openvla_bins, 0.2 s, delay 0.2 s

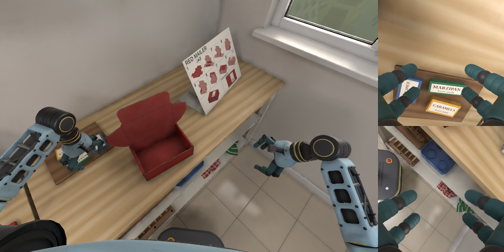R 257 115 612, -47 26 84, 9 -93 34, 60, tips 19 -38 120, 19 38 120, -19 38 121, -19 -38 120. L -384 122 634, -8 62 78, -52 64 -56, 60, tips 19 38 120, 19 -38 120, -19 -38 120, -19 38 120. Base. Head 6 54. Camera 690, 0 -59 -81

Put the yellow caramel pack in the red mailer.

128 128 128 128 128 128 137 128 128 128 128 128 128 128 128 128 128 128 128 111 122 133 131 112 105 136 128 128 128 128 128 128 128 128 128 128 128 128 128 128 128 128 128
